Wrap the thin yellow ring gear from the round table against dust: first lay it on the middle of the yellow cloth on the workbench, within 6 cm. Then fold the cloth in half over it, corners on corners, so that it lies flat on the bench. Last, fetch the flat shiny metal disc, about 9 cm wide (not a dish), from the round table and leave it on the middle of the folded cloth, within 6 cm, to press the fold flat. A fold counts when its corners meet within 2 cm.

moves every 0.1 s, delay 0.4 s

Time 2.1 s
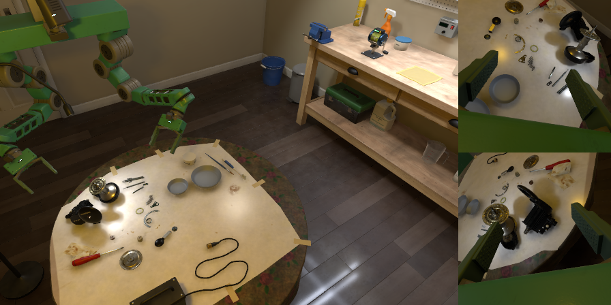C541 R306733469574551457440522423104e265711590 L420722510463561430412502548104e367704605

hold
B501502497
B504508488
B509516476
B514524463
B519531452
B523538442
B526543433
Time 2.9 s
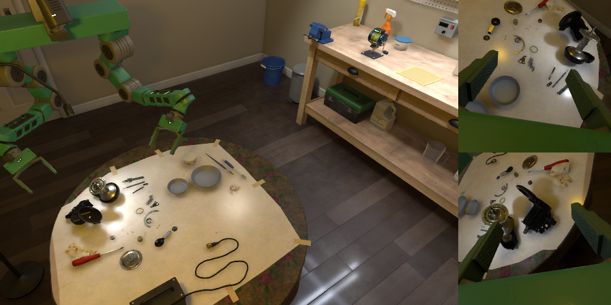C541 R305733469573551456439522424104e267711591 L420722508461560430413501549104e368704604

B529547426
B532549421
B534552418
B534553417
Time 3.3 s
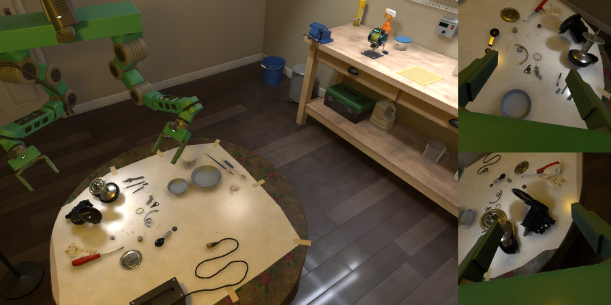C541 R306733471567551446429522434104e283711596 L425722493452561437421501561104e385704597

B533552418
B532550420
B530546426
B527543431
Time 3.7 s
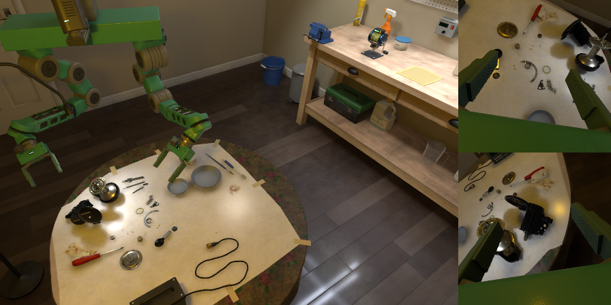C541 R307733474553551432416522451104e311711601 L428722469439561449437501577104e411704580

B524538440
B519533449
B515525461
B510518473
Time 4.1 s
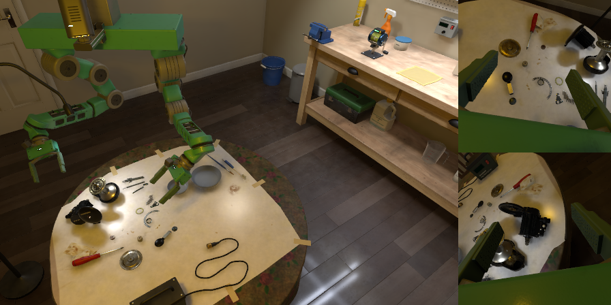C541 R309733477537551422407522471104e341711600 L426722445429561464455501589104e434704557

B506510485
hold
hold
hold
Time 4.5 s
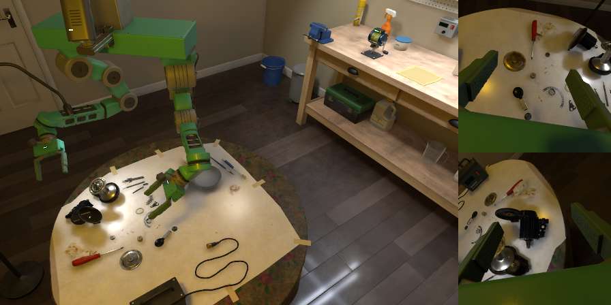C541 R310733479526551418404522484104e361711596 L422722431425561474468502595104e446704538

hold
hold
hold
hold
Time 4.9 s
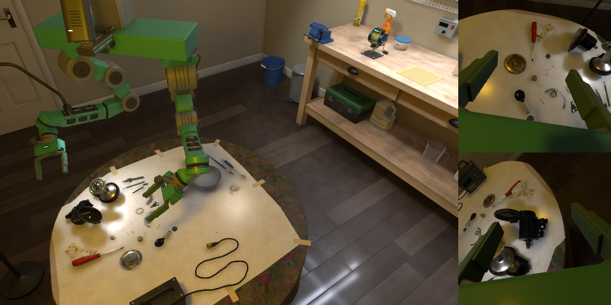C541 R310733479524551418404522486104e364711594 L420722429425561475469501595104e448704535

R507502490501497501460
R515505478502493502460
R527508465503487503460
R534510459504484504500
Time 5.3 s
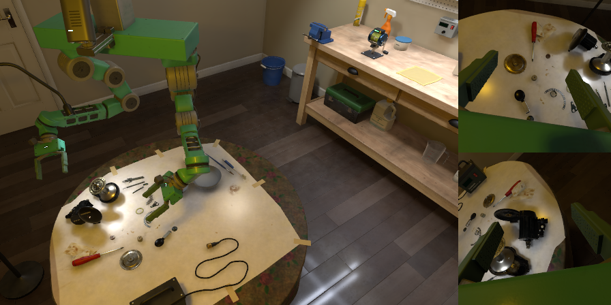C541 R310733479524551418404522485104e364711594 L420722429425561475469501595104e448704535

R542510460504481505500
R545509465504480506460
R547508473504479506460
R546507479504479507468
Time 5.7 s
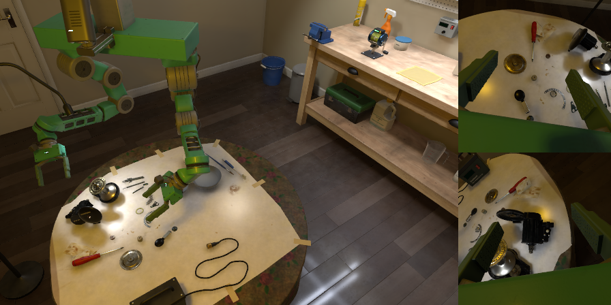C541 R316735470532554422405520476104e355715594 L420722429425561475469501595104e448704535

R546506485503479507500
R545505489503479507500
R545504494502479507500
R545503496502480507500
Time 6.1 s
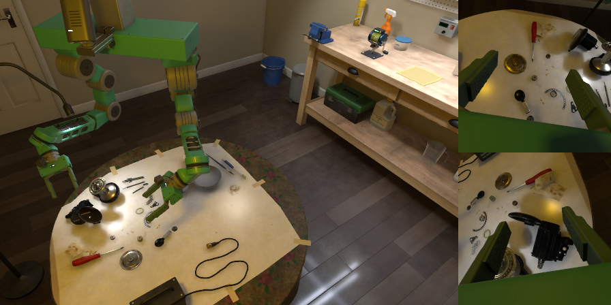C541 R333739458546561436413515453073e340721585 L420722429425561475469502595104e448704535

R544504500502480507500
R545506502502479507500
R545509504502479507500
R546513506502479507500
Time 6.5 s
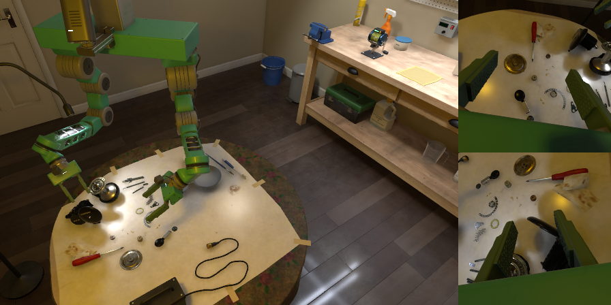C541 R351741454555568452428509431054e333723575 L420722429425561475469502595104e448704535

R546518508501480508500
R547525512501480508500e503504483
R547533516501481507500
R544540519500482506500
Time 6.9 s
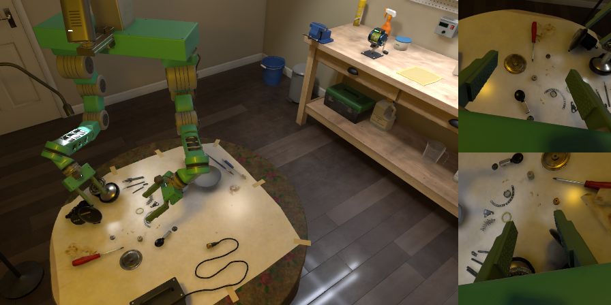C541 R368743454559575469448505415054e330723566 L420722429425561475469502595104e448704535

R539545521500485505500
R532548523499488504500
R524542520499492502500
R517533516499495501500
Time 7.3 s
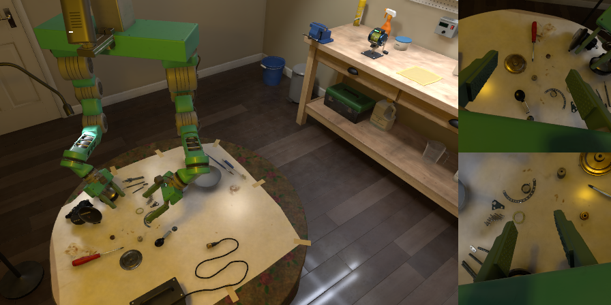C541 R385753459557581485471502404054e331724559 L421722429425561475469501595104e448705535

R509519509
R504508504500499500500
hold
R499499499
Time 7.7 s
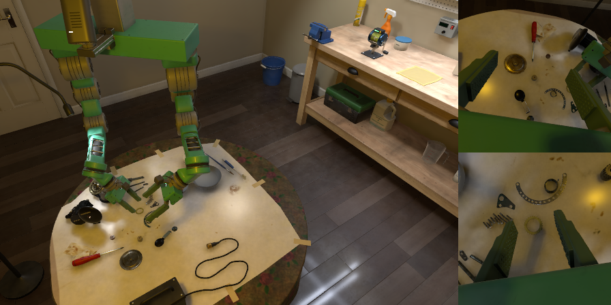C541 R397770467555583492486500401054e331725560 L421722429425561475469501595104e448704535

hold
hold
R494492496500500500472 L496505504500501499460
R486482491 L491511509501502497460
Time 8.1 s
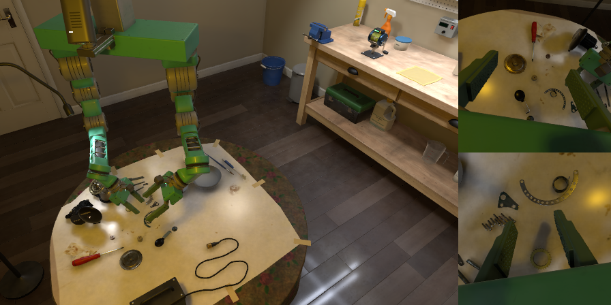C541 R399774469555584493487500401054e331726562 L420722429425561475469501595104e448704535

R476470483 L483520517501503496460
R468464480500501500500 L479525521501503494500
R464460477500502500500 L476530525502504493460
R461461477500503500500 L475531526502505493464
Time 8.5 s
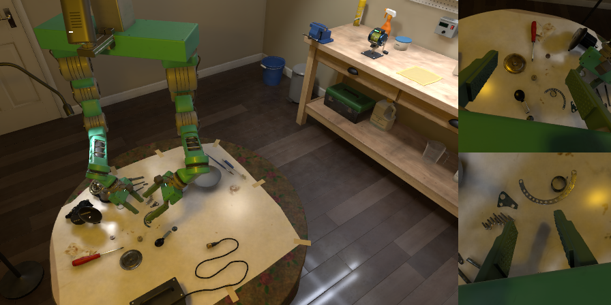C541 R397772468555583493487500401054e331726561 L420723430425561475470502595104e448705535

R459464475500505500500 L474532527502505493500
R456466474500507500500 L474531526502505493500
R452471474500509500500 L474532527502504493500
R449476474500511500500 L474532526502504493500
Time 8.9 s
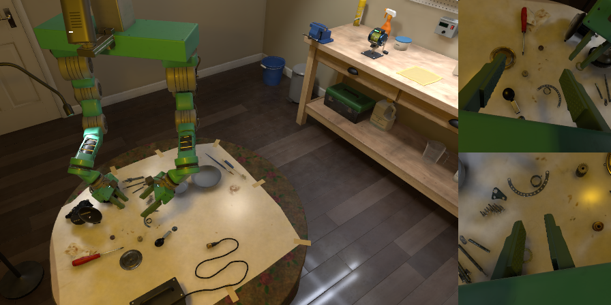C541 R385758460555583492486500401026e332724557 L412732438429568480475502597076e446706542

R447482475500513500500 L474532527502504493500
R445485476500514500500 L474531527502505493500
R444488477500514500500 L474531527501504494500
R442488477500514500500 L474531526501504495500
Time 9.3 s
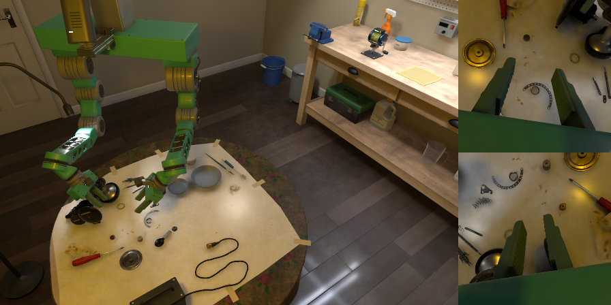C541 R368746450554583487476500403026e331721550 L402744448434574486481502598054e446707550

R443489479499514500500 L475531526501503495500
R442489480499514500500 L475531526502503495500
R442490481499514500500 L475530525501503496500
R444491482500513500500 L476528524501503497500
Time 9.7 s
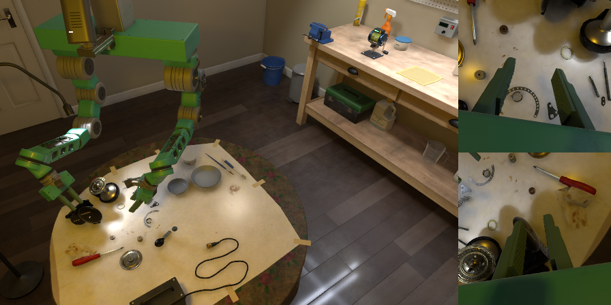C541 R348740441551583477459500409026e328718545 L392756458441580491486501599054e449708556

R452493485500511500500 L480522519500502498500
R464494488500508500500 L486516514500501498500
R480497493 L493509507
R492499497
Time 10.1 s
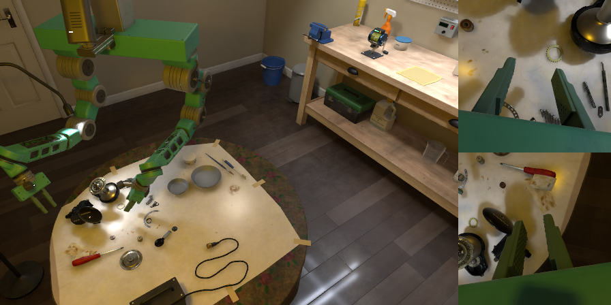C541 R326736434547582468444500417026e323716540 L382768468445584494490500600054e453709558

hold
Re500509499
Re500509499
hold
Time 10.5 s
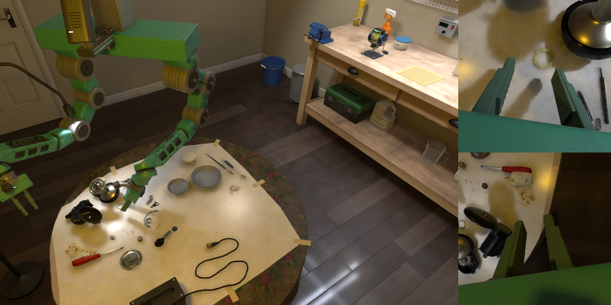C541 R313734429544582464436500423026e319713535 L377774472447585495492500600054e455710558

hold
hold
L497501502501504501494
L493501503501509502500
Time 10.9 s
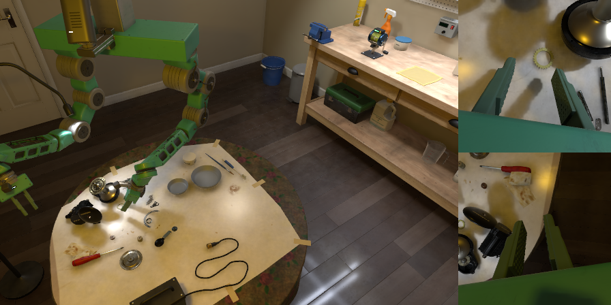C541 R313734429544582464436500423026e319715535 L378774472447585495492500600054e455710559

L488502505500514503500
L486503506500518503500
L485505508501520503500
L486505507501520503500
L489508505501515503500
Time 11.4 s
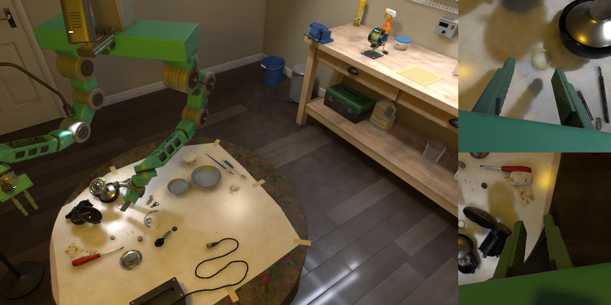C541 R313734430544582464436500423026e319715535 L377774473446584498496499600054e454711557

L493510504500510502500
L497511503500505501500
L499509502
hold
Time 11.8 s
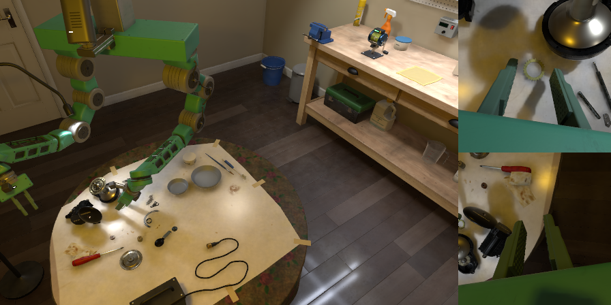C541 R313734429544582464436500423026e319715535 L371775475444582512520499598048e451712550

hold
R500500500 L500502500
hold
hold
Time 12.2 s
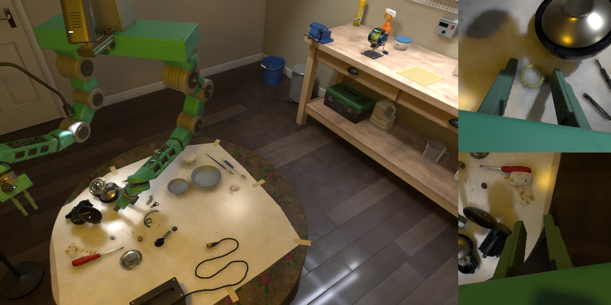C541 R313734430544582464436500423026e319715535 L369779477444581518530500595048e449714548

L500501500500500500490
L500501500500500500490
L499501500500500500490
hold
L499502500
L499501500500500500484
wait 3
